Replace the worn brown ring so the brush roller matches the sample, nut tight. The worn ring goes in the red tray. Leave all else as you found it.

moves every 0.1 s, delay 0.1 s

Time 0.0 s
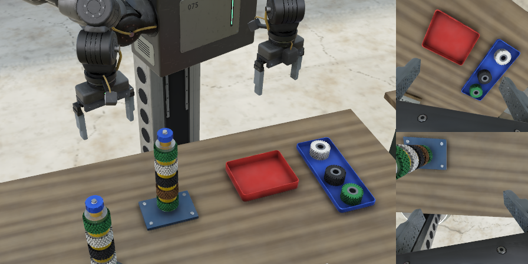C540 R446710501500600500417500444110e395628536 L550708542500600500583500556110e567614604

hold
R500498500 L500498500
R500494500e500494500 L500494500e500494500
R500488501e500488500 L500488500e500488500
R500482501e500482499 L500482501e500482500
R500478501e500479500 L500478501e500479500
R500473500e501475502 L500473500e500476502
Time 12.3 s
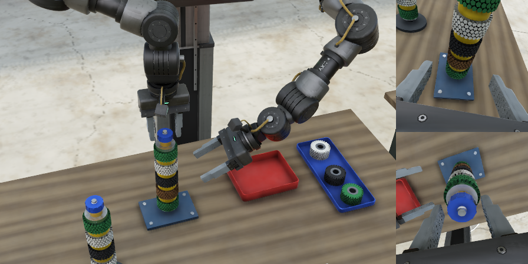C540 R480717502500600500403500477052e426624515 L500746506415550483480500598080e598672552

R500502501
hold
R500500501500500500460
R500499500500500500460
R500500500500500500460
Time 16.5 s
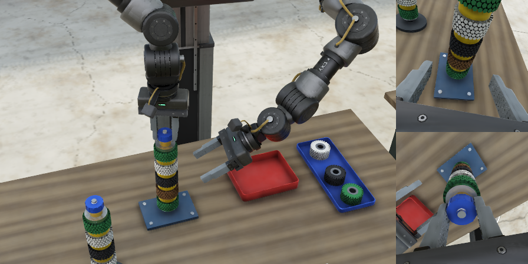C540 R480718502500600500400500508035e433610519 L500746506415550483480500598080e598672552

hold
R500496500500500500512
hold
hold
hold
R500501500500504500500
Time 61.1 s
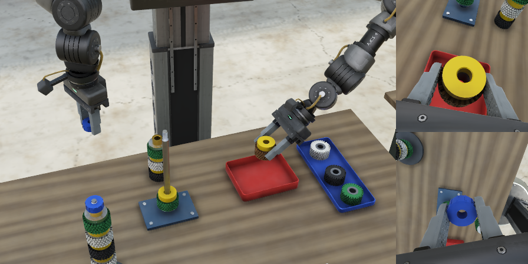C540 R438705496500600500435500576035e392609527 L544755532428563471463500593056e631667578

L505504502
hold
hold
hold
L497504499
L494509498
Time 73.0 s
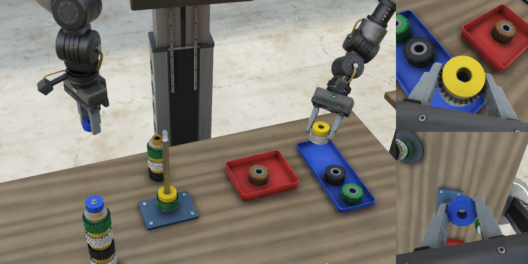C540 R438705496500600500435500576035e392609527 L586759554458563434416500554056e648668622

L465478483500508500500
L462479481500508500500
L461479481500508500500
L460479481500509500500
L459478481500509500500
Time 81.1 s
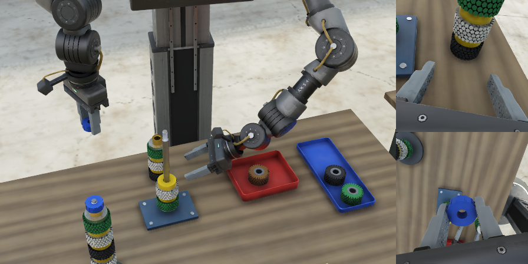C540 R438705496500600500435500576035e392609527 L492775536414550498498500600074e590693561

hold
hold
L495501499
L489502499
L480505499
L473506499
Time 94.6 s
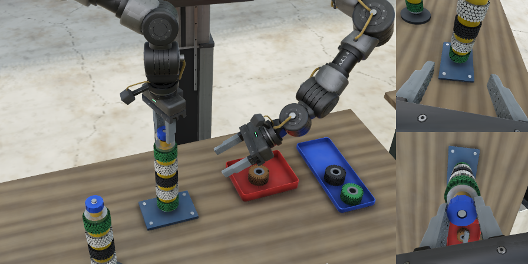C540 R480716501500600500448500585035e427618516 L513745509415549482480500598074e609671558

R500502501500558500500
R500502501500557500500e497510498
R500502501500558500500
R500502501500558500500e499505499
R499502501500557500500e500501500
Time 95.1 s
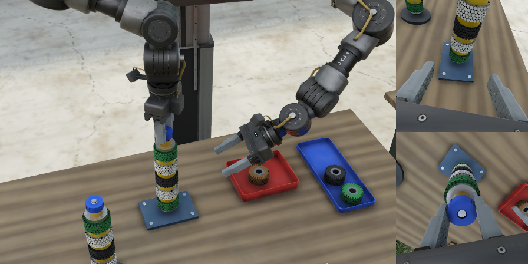C540 R480716502500600500545500589035e426623515 L513744509415549482480500598074e608671558

R499502501500557500500
R499502500500557500500e501500500
R499502500500557500500e501500500
R499502500500557500500
R499502500500558500500e500501500
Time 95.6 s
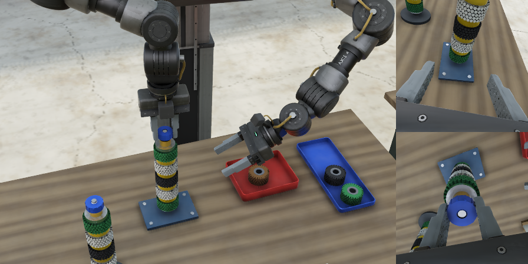C540 R480716502500600500600500500035e425624515 L513745509415549482480500598074e608671558

R499502500500558500500e501499500
R499502500500557500500e500501500
R499502500500558500500e500501500
R499502500500558500500
R499502500500557500500e500499500
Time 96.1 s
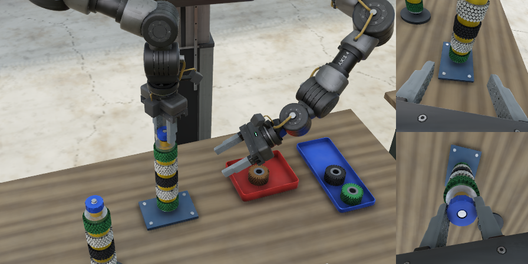C540 R480716502500600500553500415035e425624515 L513744509415549482480500598074e609671558

R499502500500558500500e501499500
R499502500500557500500
R499502501500558500500e500500500
R499502501500558500500e501499500
R499502501500557500500
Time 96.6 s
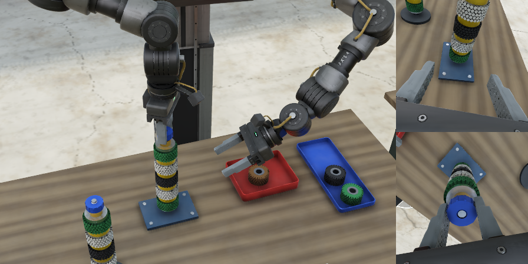C540 R480717501500600500466500406035e425624515 L513744509415549482480500598074e608671558

R499502501500558500500e499502500
R499502501500558500500e500500500
R499502501500554500500
R499502501500535500500
hold
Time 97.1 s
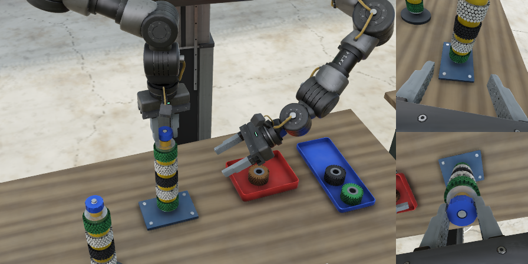C540 R480717501500600500403500475035e425625515 L513744509415549482480500598074e608671558

hold
hold
R499502501500500500512
hold
hold
hold
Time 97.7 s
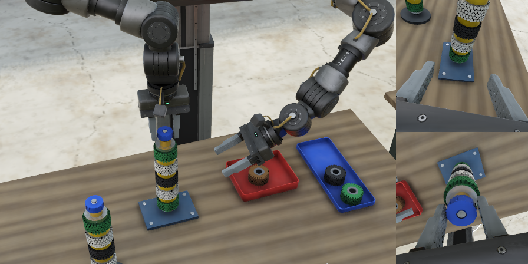C540 R480717502500600500402500480047e425626515 L513745509415549482480500598074e608671558

R500499500500489500500e503494501
R501499500500467500500
R501499500500450500500
R500500500500444500500
R499499500500444500500e504488502
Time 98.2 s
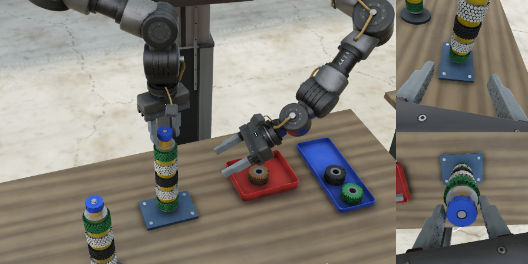C540 R480717502500600500417500444047e426624515 L513744509415549482480500598074e608671558

R500499500500444500500
R500500500500444500500
R500500501500444500500e505488503
R500500501500444500500
R500499500500444500500
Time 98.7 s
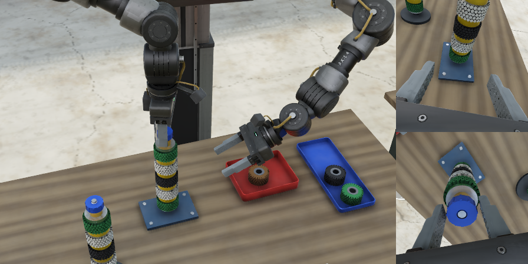C540 R480717502500600500502500400047e428618516 L513745509415549482480500598074e609671558

R500499500500444500500
R500500500500444500500
R500500500500444500500
R500500500500444500500e502496501
R500499500500444500500e498502499
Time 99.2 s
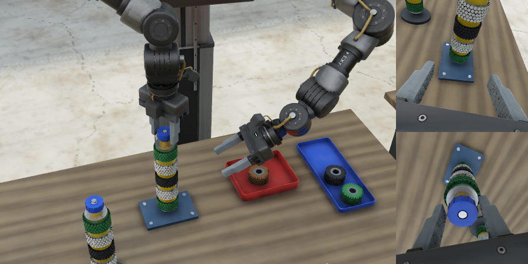C540 R480717502500600500590500456047e431613518 L513744509415549482480500598074e609671558

R500500500500444499500
R499500500500444500500e499499500
R499500500500444500500e500500500
R500500501500445500500
R500500500500444500500e499501500
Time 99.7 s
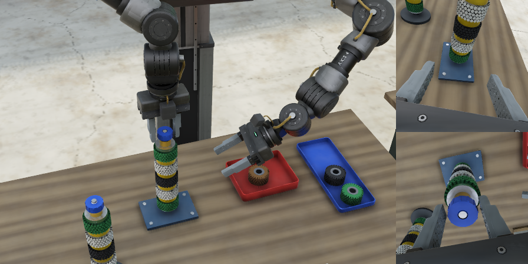C540 R480717502500600500591500542047e430614518 L513745509415549482480500598074e608671558

R500499500500444500500
R500500500500444500500e500500500
R500499500500444500500e500500500
R500500500500444500500
R500500500500444500500e499500500
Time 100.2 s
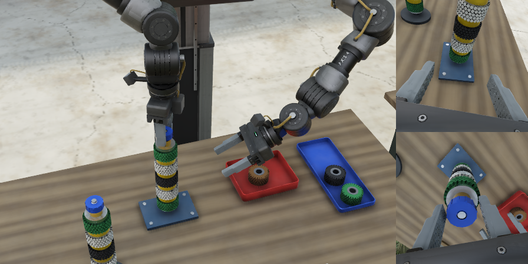C540 R480717502500600500514500599047e431613518 L513744509415549482480500598074e609671558

R500500500500444500500
R500500500501445500500e498502499
R500499500500444500500
R500500501500444500500
R500500500500443500500
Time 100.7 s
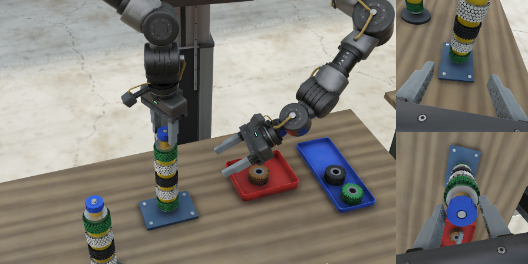C540 R480717502500600500419500558047e431612518 L513745509415549482480500598074e608671558

R500500500500456500500
R500499500500477500500
hold
hold
R500500500500501500460
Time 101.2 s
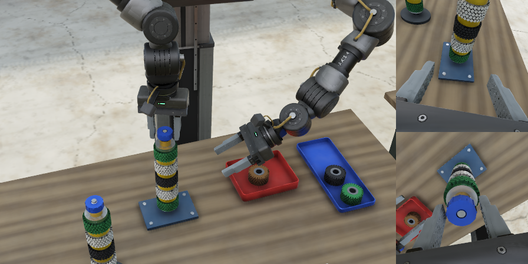C540 R480717502500600500401500511047e433610519 L513745509415549482480500598074e608671558

R500500501500501500460
R500500501500500500460
R500500500500500500460
hold
hold
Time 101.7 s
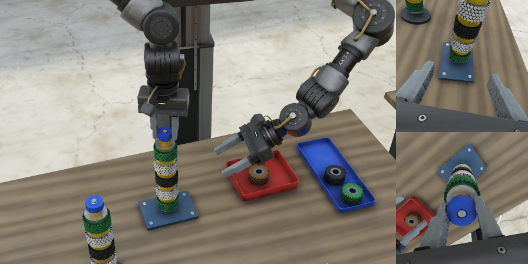C540 R480717502500600500401500511035e432610519 L513744509415549482480500598074e609671558

hold
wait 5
R499500500500522500500
R499500500500544500500
R499500500500556500500
R499500500500556500500
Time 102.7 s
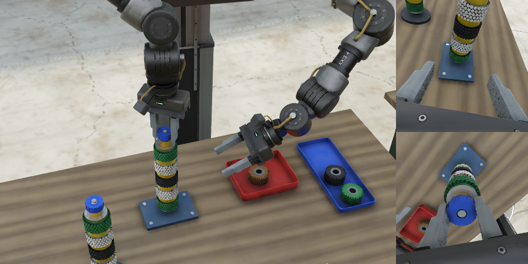C540 R480717502500600500408500540035e431612518 L514745509415549482480500598074e609671558

R499500500500556500500
R499500500500556500500
R499500500500556500500
R499500500500557500500
R499500501500556500500
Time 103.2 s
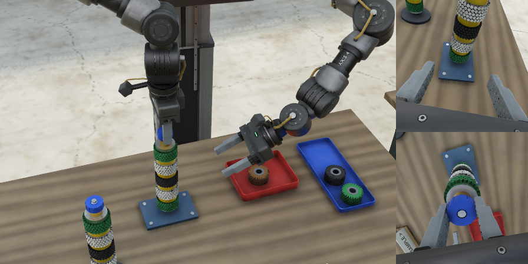C540 R480717501500600500483500599035e428618516 L513745509415549482480500598074e609671558

R499500501500556500500e496507499
R499500501500556500500
R499500501500556500500
R499500501500556500500
R499500501500556500500e499503499
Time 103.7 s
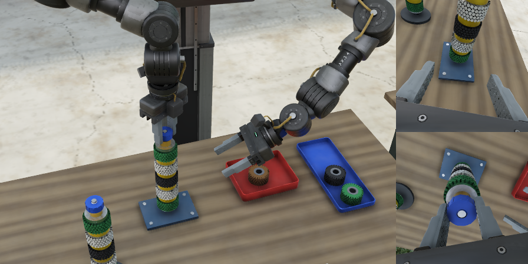C540 R480717501500600500573500568035e426623516 L514745509415549482480500598074e609671558

R499500501500556500500e500498500
R499500501500557500500
R499500501500556500500e500497501
R499500501500555500500
R499500501500556500500e500501500
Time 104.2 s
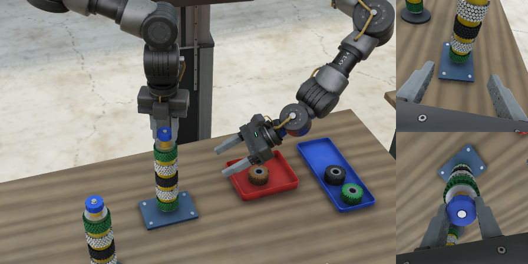C540 R480717501500600500594500466035e425624515 L513745509415549482480500598074e609671558

R500500501500557500500e500499500
R500500501500557500500
R500500501500556500500e501499500
R500500501500555500500e501499500
R500500501500556500500
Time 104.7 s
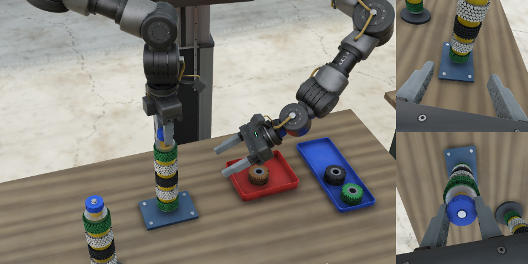C540 R480717501500600500523500403035e425624515 L513744509415549482480500598074e608671558

R500500501500557500500e500501500
R500500501500557500500e502496501
R500500500500557500500
R500500500500556500500e499505499
R500500500500556500500e501499500
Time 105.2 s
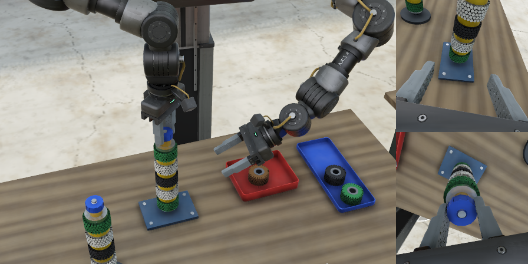C540 R480717502500600500438500421035e425624515 L513745509415549482480500598074e609671558

R500500500500553500500
R499500500500534500500
R499500500500514500500
hold
hold
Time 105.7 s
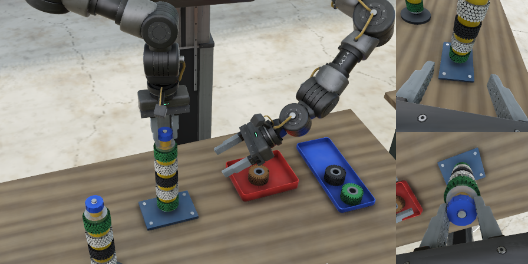C540 R480717502500600500402500480035e425625515 L513745509415549482480500598074e609671558

R499500500500500500512
hold
hold
hold
R501499501500497500500
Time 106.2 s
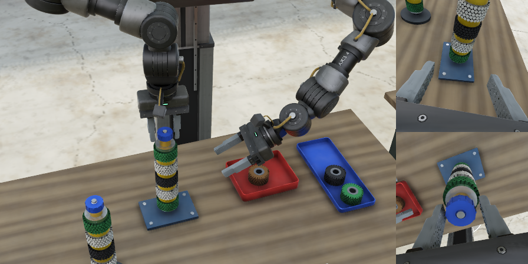C540 R479717501500600500402500480047e425626515 L513745509415549482480500598074e609671558

R501499500500478500500
R501500500500457500500e504491501
R500500500500447500500
R500500501500444500500
R500500500500444500500e505488502
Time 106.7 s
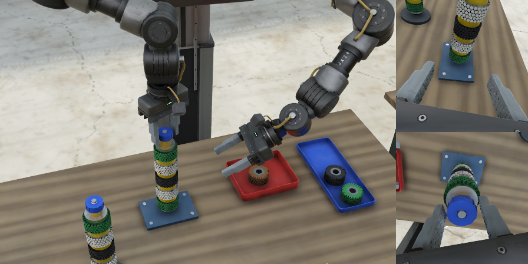C540 R480717502500600500429500429047e426623515 L513744509415549482480500598074e609671558

R500500500500443500500
R500499500500443500500
R500500501500445500500
R500500500500444500500e506488503
R499500500500444500500
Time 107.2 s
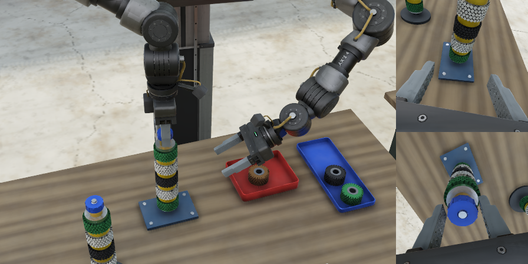C540 R480717502500600500531500405047e429617517 L513745509415549482480500598074e608671558

R500499500500444500500
R500499500500444500500e502496501
R500500500500444500500
R499500500500444500500
R500500500500444500500e499500500
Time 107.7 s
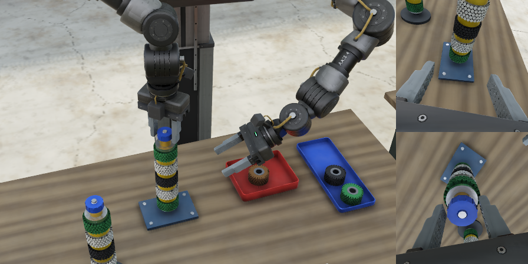C540 R480717502500600500594500465047e430614517 L513744509415549482480500598074e609671558

R500499501500444499500
R500500501500444499500e497503499
R500500500500445500500
R500500500500444500500e501501500
R500499500500444500500e499501500
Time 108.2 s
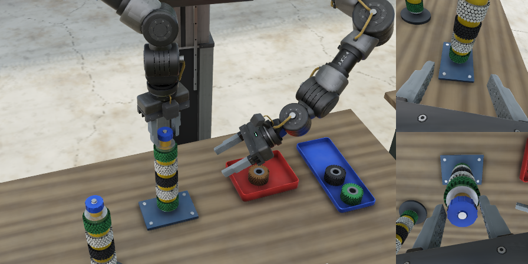C540 R480717502500600500574500567047e431613518 L513745509415549482480500598074e609671558

R500500500500444500500
R500500500500444500500e500502499
R500500500500444500500
R500500500500444499500e498503499
R499500500500444500500
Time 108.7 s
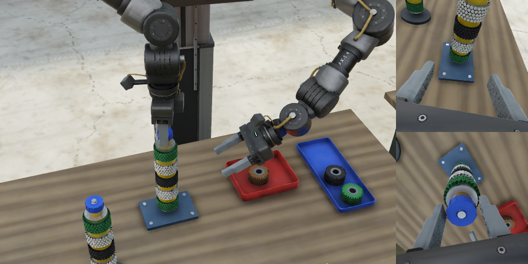C540 R480717502500600500485500599047e431614517 L513744509415549482480500598074e608671558

R499500500500443500500e499501500
R500499500500443500500
R501500500500443500500e501497501
R500499500500445500500
R500500501500448500500
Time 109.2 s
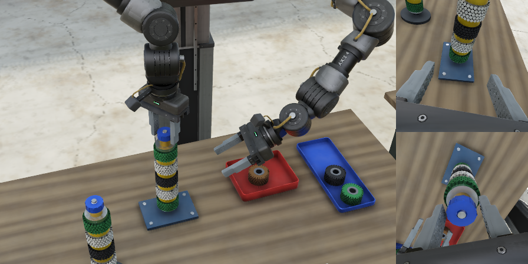C540 R480717502500600500413500549047e431613518 L513745509415549482480500598074e609671558

R500500500500466500500
hold
hold
R500500500500500500460
R500500501500500500460
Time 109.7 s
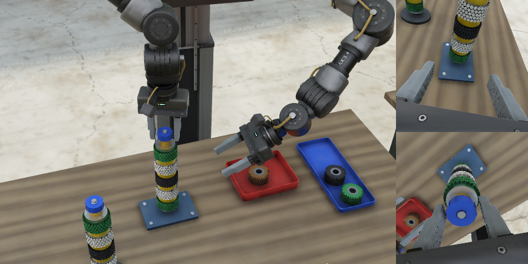C540 R480717501500600500401500511047e432611518 L513745509415549482480500598074e609671558

R500500501500500500460
R500499500500500500462
hold
hold
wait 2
R499499500500523500500
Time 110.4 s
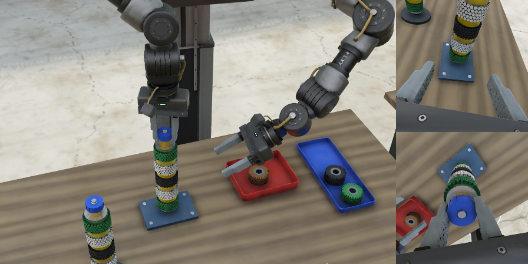C540 R480717502500600500401500511034e432611518 L513745509415549482480500598074e609671558

R499499500500545500500
R499499500500555500500
R499499500500555500500
R499499500500556500500e495508498
R499499500500557500500
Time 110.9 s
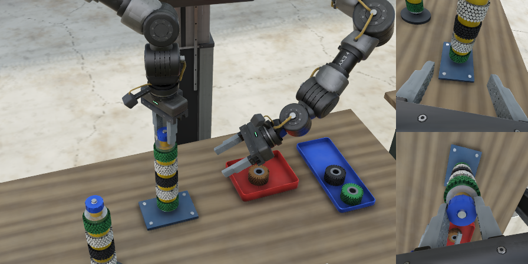C540 R480717502500600500446500584034e429616517 L513745509415549482480500598074e609671558

R499499500500556500500
R499499500500556500500
R499499501500556500500
R499499501500557500500
R499499501500557500500
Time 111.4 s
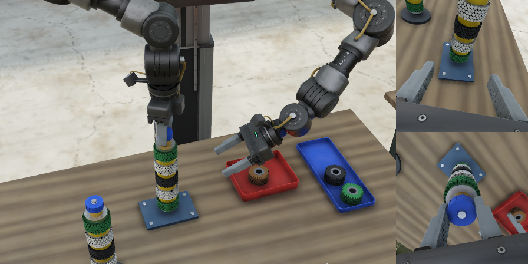C540 R480717501500600500532500595034e427620516 L513745509415549482480500598074e609671558

R499499501500557500500e497507499
R499499501500555500500
R499499501500556500500e500500500
R499499501500556500500
R499499501500557500500e500501500
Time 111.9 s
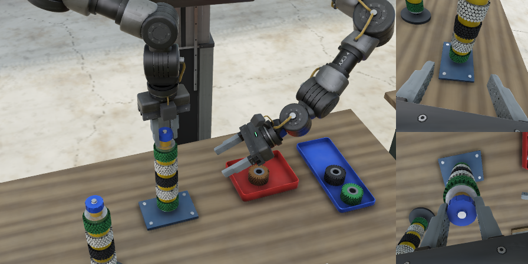C540 R480717501500600500597500525034e425624515 L513744509415549482480500598074e609671558

R499499501500557500500e501499500
R499499501500556500500e502499500
R499499501500556500500e501500500
R500499501500556500500e502496501
R500499501500555500500
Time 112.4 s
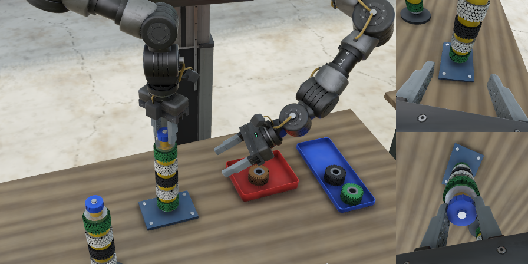C540 R480717501501600500573499432034e425625515 L513745509415549482480500598074e608671558

R500499501500556500500e500502500
R500499501500556500500e501499500
R500499501500556500500
R500499501500556500500e501499500
R500499501500556500500e500498500
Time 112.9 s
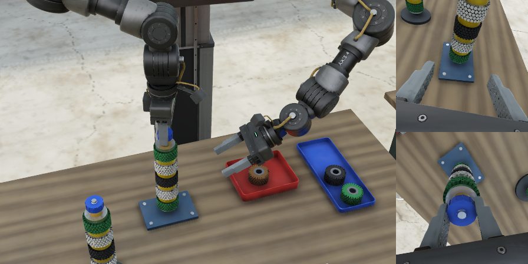C540 R480718501500600500483500402034e425625515 L513745509415549482480500598074e609671558

R500499501500556500500
R500499500500556500500e497507499
R500499500500556500500e500499500
R500499500500553500500e502495501
R500499500500535500500
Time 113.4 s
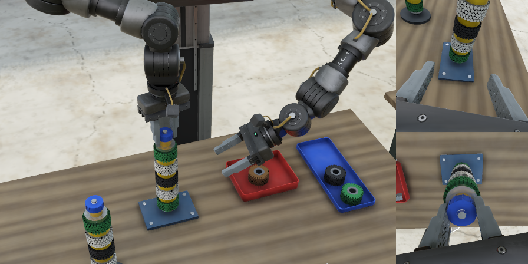C540 R480718502500600500408500460034e425626515 L513744509415549482480500598074e608671558

R499499500500514500500
hold
hold
R499499500500500500513
hold
hold
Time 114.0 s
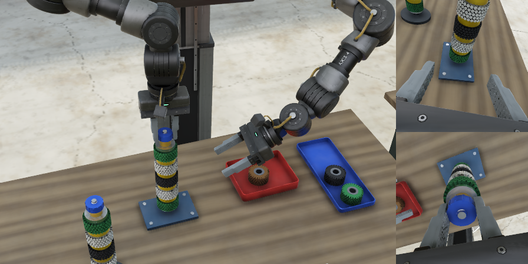C540 R480718502500600500402500480034e425625515 L513744509415549482480500598074e609671558

hold
R501500501500496500500
R501500501500478500500
R500500500500457500500
R500500500500446500500e503490501
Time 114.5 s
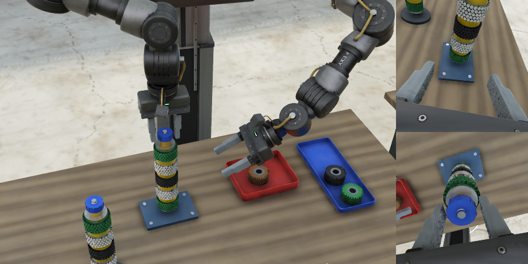C540 R480717502500600500405500469047e425625515 L513745509415549482480500598074e609671558

R500500500500444500500
R500499500500444500500e505488502
R500500501501444500500
R500499500500445500500e505487503
R500500500500445500500
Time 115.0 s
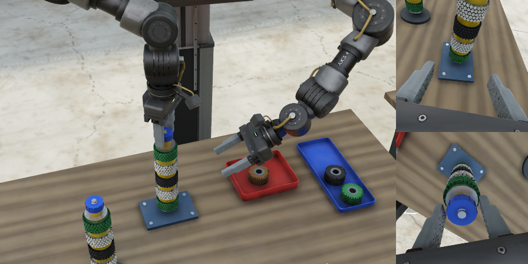C540 R480717502500600500473500404047e427620516 L513745509415549482480500598074e608671558

R500500500500444500500
R500500500500443500500
R500500500500444500500e506488503
R500499500500444500500e503495501
R500499501500444500500
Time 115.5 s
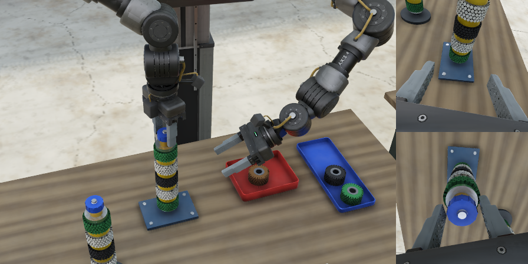C540 R480718501500600500573500431047e430614517 L513744509415549482480500598074e609671558

R499500500500444500500e499501500
R500500500500444500500
R500500500500444500500e500500500
R500499500500444500500e498502499
R500500500500444500500
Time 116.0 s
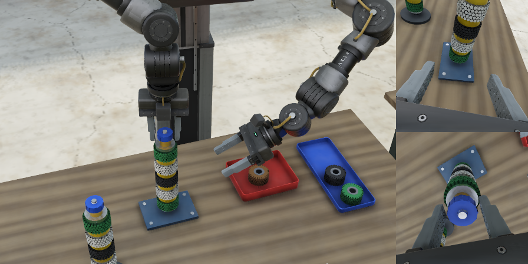C540 R480717502500600500599500513047e431614518 L513744509415549482480500598074e609671558

R499500500500444500500e499501500
R500500501500443500500
R500500501500444500500e499501500
R500500500500445500500
R500500500501445500500
